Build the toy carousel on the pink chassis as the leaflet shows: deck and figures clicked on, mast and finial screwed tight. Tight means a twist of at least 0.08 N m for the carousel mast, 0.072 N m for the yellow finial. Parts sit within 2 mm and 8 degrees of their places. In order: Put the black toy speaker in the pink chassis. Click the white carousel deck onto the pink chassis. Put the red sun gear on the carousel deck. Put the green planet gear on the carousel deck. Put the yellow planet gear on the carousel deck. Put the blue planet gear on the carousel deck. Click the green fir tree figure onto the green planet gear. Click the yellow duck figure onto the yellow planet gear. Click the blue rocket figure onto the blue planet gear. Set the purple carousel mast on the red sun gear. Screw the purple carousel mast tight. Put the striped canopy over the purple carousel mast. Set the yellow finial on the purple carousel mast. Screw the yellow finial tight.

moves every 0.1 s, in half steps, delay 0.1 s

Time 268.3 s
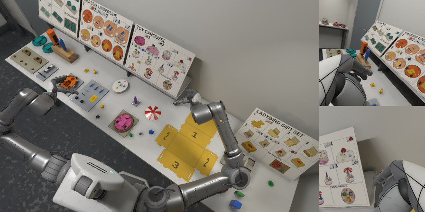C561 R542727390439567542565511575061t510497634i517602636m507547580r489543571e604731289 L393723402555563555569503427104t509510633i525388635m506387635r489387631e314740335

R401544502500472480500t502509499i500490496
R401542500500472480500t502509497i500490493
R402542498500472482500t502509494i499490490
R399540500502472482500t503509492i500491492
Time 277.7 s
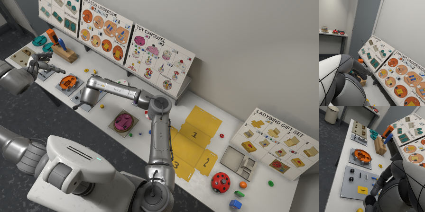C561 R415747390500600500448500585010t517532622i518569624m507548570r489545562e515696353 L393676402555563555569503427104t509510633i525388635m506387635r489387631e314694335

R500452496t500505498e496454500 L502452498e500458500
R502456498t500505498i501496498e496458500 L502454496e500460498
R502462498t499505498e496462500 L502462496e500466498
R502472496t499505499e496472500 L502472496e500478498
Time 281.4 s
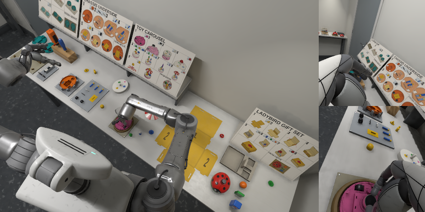C561 R458790379507598482449519584011t517532622i518568623m507548569r489545562e547711338 L393665402555563555569503427104t509510633i525388635m506387635r489387631e314681335

Rt499505498
Rt499505499
Rt499505499
R502498498500500502500t499505499
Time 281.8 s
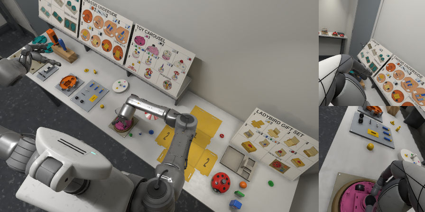C561 R458790379507598482449519584011t517531622i518568623m507548569r489545562e547711338 L393664402555563555569503427104t509510633i525388635m506387635r489387631e314681335

R500500498t499505498
R500502496t499505498
R500504496t499505498
R502504498t499505498
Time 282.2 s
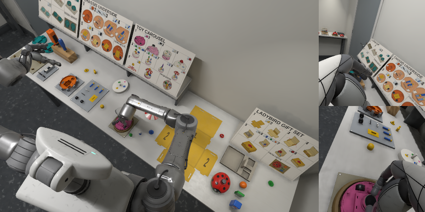C561 R458791379506598482449518584011t517532622i518568623m507548569r489545562e547711337 L393664402555563555569503427104t509510633i525388635m506387635r489387631e314681335

Rt499505498
Rt499505499
Rt499506499
Rt499506499
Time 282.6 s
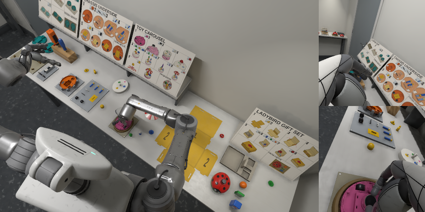C561 R458791379506598482448518584011t517531622i518568623m507548569r489545562e547711337 L393664402555563555569503427104t509510633i525388635m506387635r489387631e314681335

R500500496t499503499i500498500
Rt500500499i500499500
Rt500499499i500501500
Rt500499500
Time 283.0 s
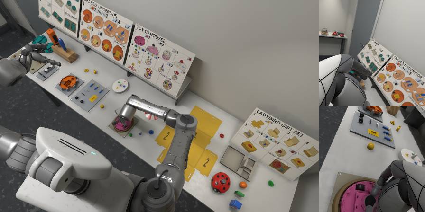C561 R458791379506598482449518584012t516530622i518568623m507548569r489545562e547711337 L393664402555563555569503427104t509510633i525388635m506387635r489387631e314681335

Rt500499500i500502500
Rt500498500i500502500
Rt499496500i499506501
Rt499496500i498509501m500499504r500499504
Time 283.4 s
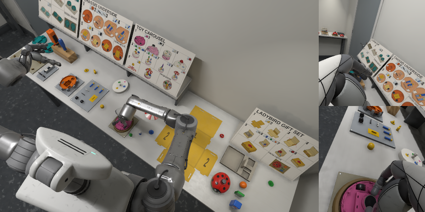C561 R458791379506598482449518584014t516529622i518569622m507548569r489545562e547711337 L393664402555563555569503427104t509510633i525388635m506387635r489387631e314681335

Ri498509501m500500506r500499506
Ri500504500m500500507r500499506
Ri500502501m500500506r500499505
Rm500499504
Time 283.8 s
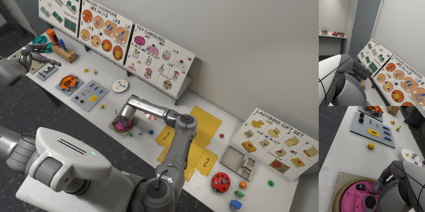C561 R458791379506598482448518584021t516525622i517577623m507548577r489544569e547711337 L393664402555563555569503427104t509510633i525388635m506387635r489387631e314681335

hold
Ri499501501m500500501r500500501
hold
R502488498m500500501
R502462502
R508440503502504502500
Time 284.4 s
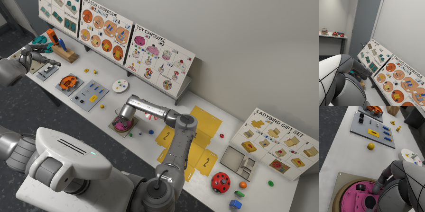C561 R458789379506598482448518584021t516525622i517577624m507547580r489543571e548710338 L393665402555563555569503427104t509510633i525388635m506387635r489387631e314681335

R530434502501512506500i500499500
R554438501503520510500
R575444499504526515500e579488461
R583448498504530519500
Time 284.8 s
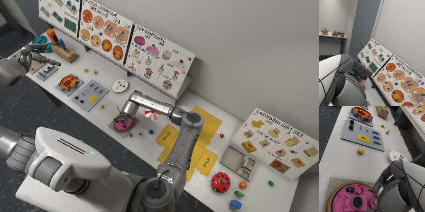C561 R465776380499599484456514589020t516525622i517577624m507547580r489543571e560704334 L393665402555563554568503427104t509510633i525388635m506387635r489387631e314681335

R589452497504532519500
R591454499506532519500
R591460499506532519500
R591462497504532519500
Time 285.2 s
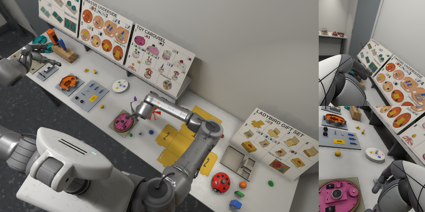C561 R481768380484598489474506596020t516525622i517577624m507547580r489543571e574703325 L393664402555563555568503427104t509510633i525388635m506387635r489387631e314681335

R595466496504532519500
R595466498506532519500
R595468498506532519500
R593466497506532519500
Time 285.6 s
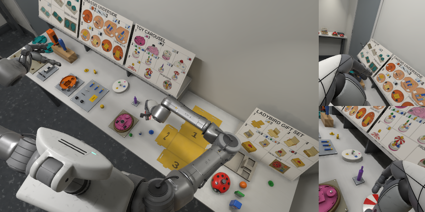C561 R501759381468595500499500600020t516525622i517577624m507547580r489543571e592699305 L393664402555563554568503427104t509510633i525388635m506387635r489387631e314682335

R593468497506532519500
R593468495506532519500
R593466495505532521500
R593464497506532519500
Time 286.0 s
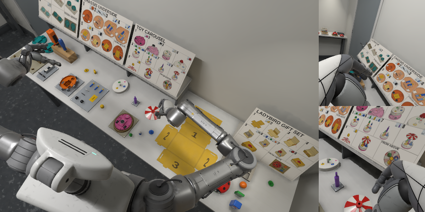C561 R518753381458590510519498598020t516525622i517577624m507547580r489543571e599697292 L393664402555563554568503427104t509510633i525388635m506387635r489387631e314682335

R591464497506532519500
R589462497506532519500
R589462495506532519500
R575466495504526517500
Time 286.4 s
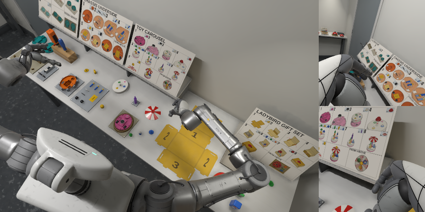C561 R539744382449582526544499590020t516525622i517577624m507547580r489543571e606691274 L393664402555563555568503427104t509510633i525388635m506387635r489387631e314682335

R543482497503514508500
R512494499
hold
hold
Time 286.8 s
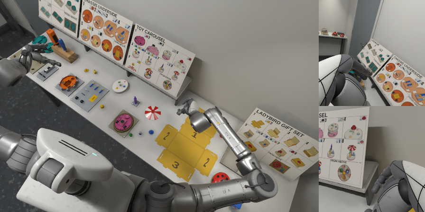C561 R547741382447579532552500585020t516525622i517577624m507547580r489543571e607689271 L393664402555563555569503427104t509510633i525388635m506387635r489387631e314681335

hold
hold
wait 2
R498500498
hold
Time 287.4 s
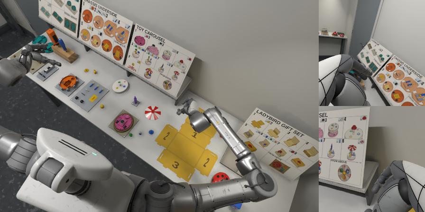C561 R546741382447579532552500585020t516525622i517577624m507547580r489543571e607689271 L393664402555563555569503427104t509510633i525388635m506387635r489387631e314681335

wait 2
Li499500500m500504500
Li497500500m499525496r499517501
Li494500500m499554477r499546491
Li493500500m500555459r500565460
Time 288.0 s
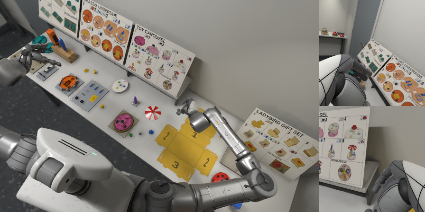C561 R546741382447579532552500585020t516525622i517577624m507547580r489543571e607689271 L393664402555563555569503427102t509510633i524387635m506397635r488392632e314681335

Lm501532455r501547443
Lm501511473r502519455
Lm501503490
Lm500502494r500500494
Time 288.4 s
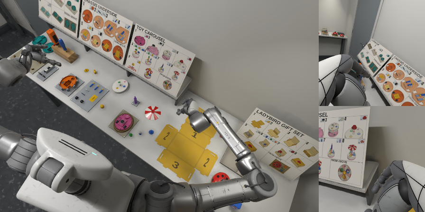C561 R546741382447579532552500585020t516525622i517577624m507547580r489543571e607689271 L393664402555563555569503427073t509510633i517389635m506452585r489457575e314681335

hold
L500500498m500500497
L502504500498500498500
L507510505495500493500
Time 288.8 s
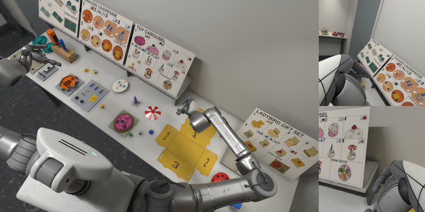C561 R546741382447579532552500585020t516525622i517577624m507547580r489543571e607689271 L393664402555563555569503427073t509510633i517389635m506453580r489457571e314681335

L513518510493498491500e508508515
L518528514491498489500e512516520
L524536517488498486500e515518524
L530542520484498484500e519518529
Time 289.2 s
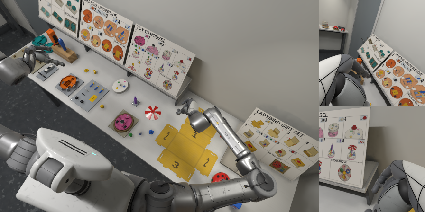C561 R546741382448579532552500585020t516525622i517577624m507547580r489543571e607689271 L397670405559562551569494428073t509510633i517389635m507453580r489457571e316684338

L540550521480498481500e522526535
L547558524478498481500e527526540
L558564523476498481500e533526544
L566570522474496481500e538526549
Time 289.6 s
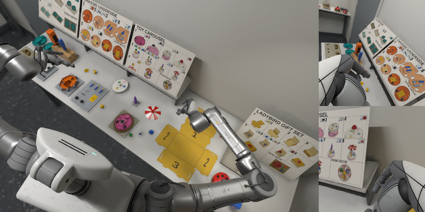C561 R546741382448579532552500585020t516525622i517577624m507547580r489543571e607689271 L406681410566561543568474432073t509510633i517389635m507453580r489457571e322689346

L576576518472496480500e546526554
L585582513470496482500e551524557
L592586507469496486500e557520559
L597590500469496490500e561514560
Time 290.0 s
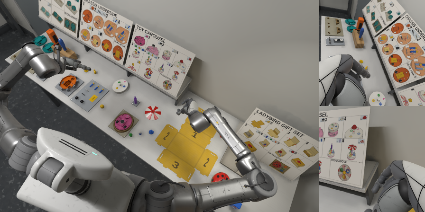C561 R546741382448579532552500585020t516525622i517577624m507547580r489543571e607689271 L422698414573560533565452442073t509510633i517389635m507453580r489457571e332694357

L600592492470496494500e571508563
L601594484470494498500e575504564
L598596476471494504500e581498564
L592598471475492509500e585490563
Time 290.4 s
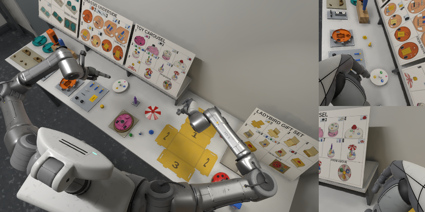C561 R546741382448579532552500585020t516525622i517577624m507547580r489543571e607689271 L441715413574563524565440454073t509510633i517389635m507453580r489457571e343695367

L583598466480492514500e587484559
L567594464484492518500e588478553
L551590464487492521500e589474547
L536586468493490525500e587466545
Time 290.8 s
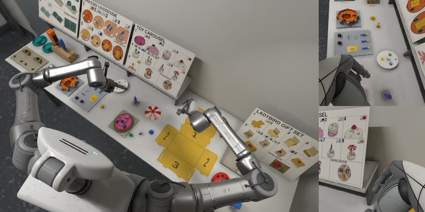C561 R547741382448579532552500585020t516525622i517577624m507547580r489543571e607689271 L459739406565574518575441469073t509510633i517389635m507453580r489457571e364691381

L521582474499488528500e588460541
L504574484503488529500e587460533
L489564495508488529500e579454528
L475554505513488528500e578454522
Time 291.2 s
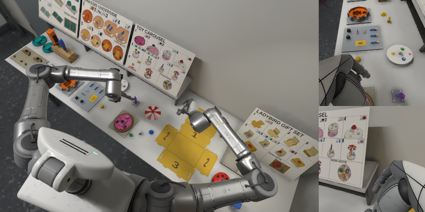C561 R547741382447579532552500585020t516525622i517577624m507547580r489543571e607689271 L463755402551583522585454475073t509510633i517389635m507453580r489457571e378685387

L466542514517488528500e572456517
L459530521519490527500e567456512
L456520529521490525500e563454510
L453510535521490523500e558456507
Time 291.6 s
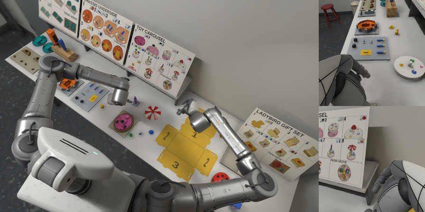C561 R547741382447579532552500585020t516525622i517577624m507547580r489543571e607689271 L455765406530588537595476479073t509510633i517389635m507453580r489457571e395673391

L455500537522490519500e552464504
Re500500504 L457494537522492517500e544466501
R496498498 L460490533518494514500e542472499
L466488532517494512500e534474498
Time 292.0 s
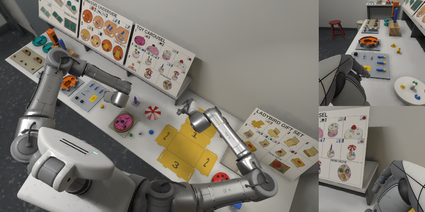C561 R547741382447579532552500585020t516525622i517577624m507547580r489543571e607689271 L447766414518584551598490482073t509510633i517389635m507453580r489457571e402666391

L473486525513496510500e529482497
L480488518511496507500e520488498
L487492510e512496499
L491496505
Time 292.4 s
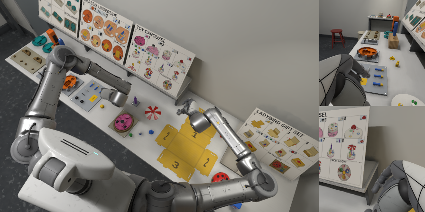C561 R547741381447579532552500585020t516525622i517577624m507547580r489543571e607689271 L441763420510580559599499484073t509510633i517389635m507453580r489457571e407661391

hold
L498498498502500500500
hold
L498500498500500500500t500497501i499501500
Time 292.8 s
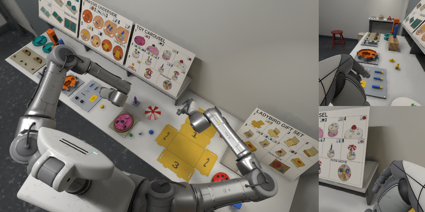C561 R546741381447579532552500585020t516525622i517577624m507547580r489543571e607689271 L440763421510579561599500485073t509510633i517389635m507453580r489457571e408661391

L500512520500504500500t501494501i500504501
L504532549500512500500t502491500i500507500
L508544569500516500500t502490500i500507499
L509548574500518500500t502490500i500507499
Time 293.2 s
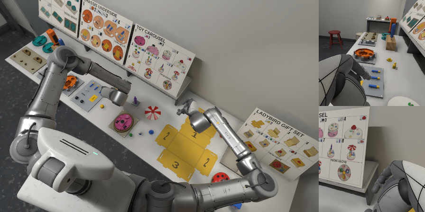C561 R547741381447579532552500585020t516525622i517577624m507547580r489543571e607689271 L441767427512579560598500480060t510502634i517397636m507453580r489457571e408665391

L509546570500516498500t502490500i500507499
L508544562500516498500t502490500i500508500
L506540545500512498500t502490500i500510500
L503538527t502490500i500510500
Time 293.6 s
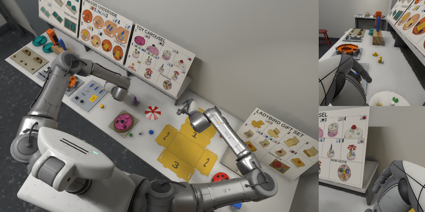C561 R547741382447579532552500585020t516525622i517577624m507547580r489543571e607689271 L444777442519579558595500469043t512489634i516407635m507453580r489457571e409673391

L501526512t502490500i500511500
L498512504t502492500i500511500
Lt501493500i500511500
Lt501494500i500511500
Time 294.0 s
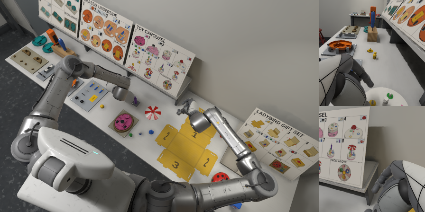C561 R547741382447579532552500585020t516525622i517577624m507547580r489543571e607689271 L444782444520579558595500468024t514477634i517422635m507453580r489457571e410676391

L498498498t501492500i499505500
Lt500501500i500501500
Lt501488497i502514496m500500498r500499498
L496498498t500499500i500502500m500499500r501500500
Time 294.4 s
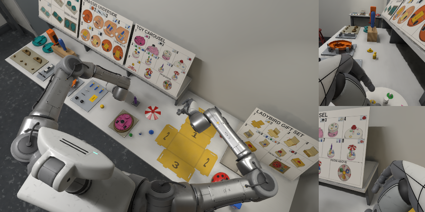C561 R547741381447579532552500585020t516525622i517577624m507547580r489543571e607689271 L444782444520579558595500468015t515472634i517429635m507453580r489457571e410676391

Lt500498501m500500501
Lt500489497i501510497m500500499r500500499
Lt500502500i500498500m500501500r500500499
Lt499503501r500500501
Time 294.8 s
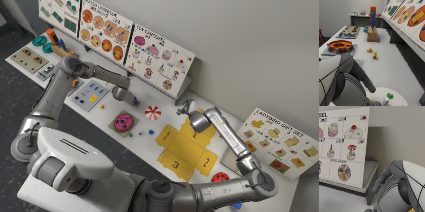C561 R547741381447579532552500585020t516525622i517577624m507547580r489543571e607689271 L444781444520579558595500468000t517462632i518439633m507453579r489457570e410676391

L498500500i499491502m500500501
L501506506i499497501
L502514514
L502518518
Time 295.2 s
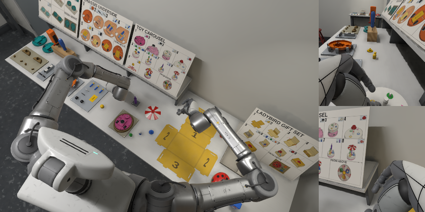C561 R547741381447579532552500585020t516525622i517577624m507547580r489543571e607689271 L445782445520579558595500468011t515469634i517430635m507453580r490457572e410676391

L503520521
L503520521
L502518518
L502516514
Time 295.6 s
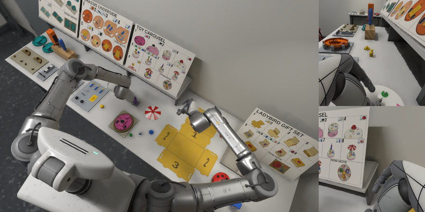C561 R547741382447579532552500585020t516525622i517577624m507547580r489543571e607689271 L446786449520579558595500468011t515469634i516430635m507453580r490457572e412681390

L501510510
L500504504
L498500500
hold
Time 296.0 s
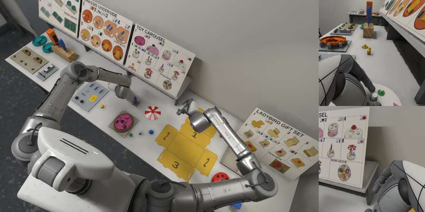C561 R547741382447579532552500585020t516525622i517577624m507547580r489543571e607689271 L446789452520579558595500468011t515469634i516430635m507453580r490457572e414684390

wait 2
Lt500498500i500501500
Lt501495500i500504500
Lt501494500i500505500
Lt501495500i501506500
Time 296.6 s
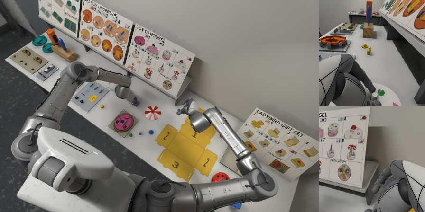C561 R547741381447579532552500585020t516525622i517577624m507547580r489543571e607689271 L446789452520579558595500468005t516465634i517433636m507453580r490457572e414685390

Lt501495500i501506500
Lt501495500i501506500
Lt500499499i500502499
Lt501495498i501506498m500500499r500500498
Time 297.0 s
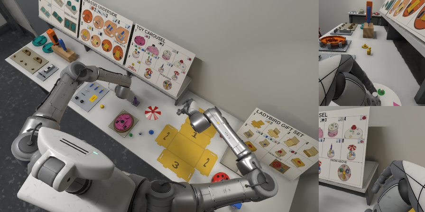C561 R547741381447579532552500585020t516525622i517577624m507547580r489543571e607689271 L446789452520579558595500468001t516462635i517437636m507453580r490457572e414684390

Lt501493497i501507497m500500496r500500497
Lt501492498i501507498r500500497
Lt501493498m500500497r500500497
L498492498t501493498m500500497r500500497
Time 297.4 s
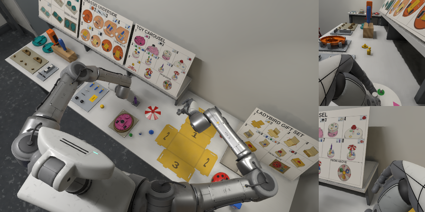C561 R547741382447579532552500585020t516525622i517577624m507547580r489543571e607689271 L446789452520579558595500468000t517461634i517438635m507453577r490457568e414685390

L498484498t501493498m500500497r500500497
L496472500
L496464500t500493498m500500497r500499497
L498470500
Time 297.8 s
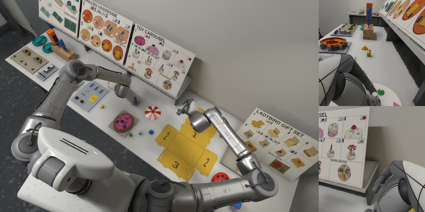C561 R547741382447579532552500585020t516525622i517577624m507547580r489543571e607689271 L446784452520579558595500468000t517461634i517438636m507453573r490456565e412680390

Lt500493498m500500497
Lt500493498m500499498r499499499
hold
L499498496
L504488466
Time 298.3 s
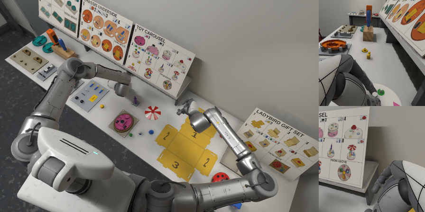C561 R547741382447579532552500585020t516525622i517577624m507547580r489543571e607689271 L446783452520579558595500468000t517461634i517438636m507452570r489455562e412679390

L511472425500498502500
L517466397500496502500
L518470387500494502500e524472499
L518480387500494502500
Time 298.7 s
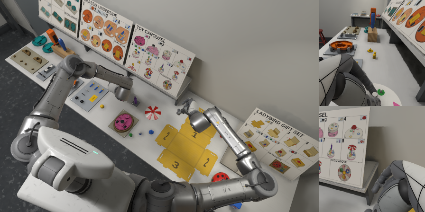C561 R546741382447579532552500585020t516525622i517577624m507547580r489543571e607689271 L448779440519579558595500469000t517461634i517438636m507452570r489455562e413674391

L520488386498494502500
L518494385
L519496383498494500500
L519494383500494500500
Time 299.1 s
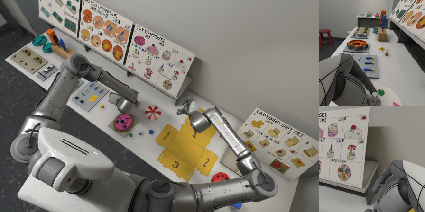C561 R547741382447579532552500585020t516525622i517577624m507547580r489543571e607689271 L453776413516580558596501472000t517461634i517438636m507452570r489455562e421673390

L520492384500494502500
L518490385
L518488387498496502500
L513502413500496502500
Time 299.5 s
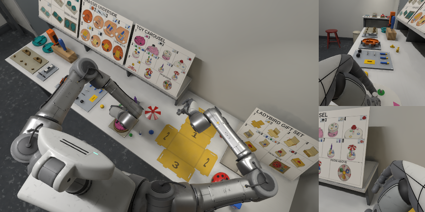C561 R547741381447579532552500585020t516525622i517577624m507547580r489543571e607689271 L457774390514580559597501475000t517461634i517438636m507452570r489455562e430678387

L507522444500496500500
L501524474
L499512492
hold
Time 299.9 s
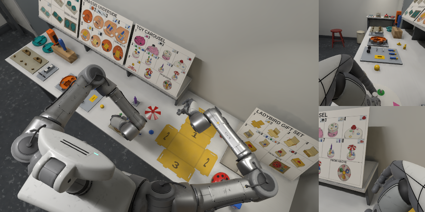C561 R547741381447579532552500585020t516525622i517577624m507547580r489543571e607689271 L459777380513580559597501477000t517461634i517438636m507452570r489455562e434683385

hold
L499504494
L499512494498500502500
L497514496
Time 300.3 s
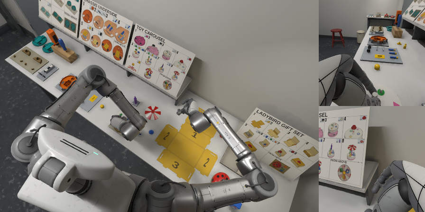C561 R547741381447579532552500585020t516525622i517577624m507547580r489543571e607689271 L459778380513580559597501477000t517461634i517438636m507452570r489455562e435685384

L496510498
L498512498
L498514498
L498510498
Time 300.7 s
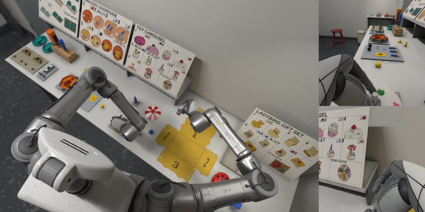C561 R547741382447579532552500585020t516525622i517577624m507547580r489543571e607689271 L459780379512581558597502477000t517461634i517438636m507452570r489455562e435686384

hold
hold
hold
L496500500
L496504500
